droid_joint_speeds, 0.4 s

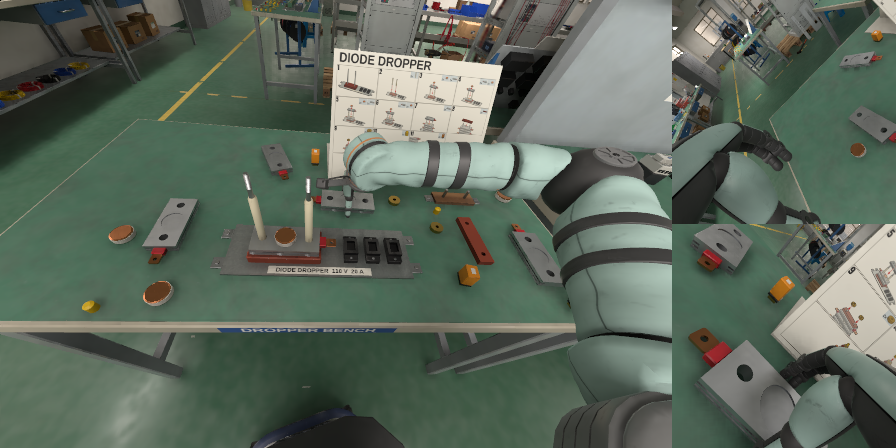R joints 97 68 -79 110 83 -92 116, 606 -206 14, 0 0 -100, 95 -30 0, 75, tips 13 -5 105, 20 83 105, 5 83 105. L joints 125 107 -64 103 143 -109 54, 469 372 321, 0 -1 -100, -98 21 0, 53, tips 13 -7 104, 20 -72 105, 6 -72 105. Torso joints 119. Base. Camera 236 -26 395, 60 -26 -76, -29 -95 9

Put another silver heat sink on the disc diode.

[0.00, 0.00, 0.00, 0.00, 0.00, 0.00, 0.00, 0.19, 0.000, 0.013, 0.000, 0.000, -0.016, 0.000, 0.000, -0.016, 0.000, 0.00, 0.00, 0.00, 0.00, 0.00, 0.00, 0.00, 0.34, 0.000, 0.000, 0.000, 0.000, 0.000, 0.000, 0.000, 0.000, 0.000, 0.000, 0.000, 0.000, 0.000]
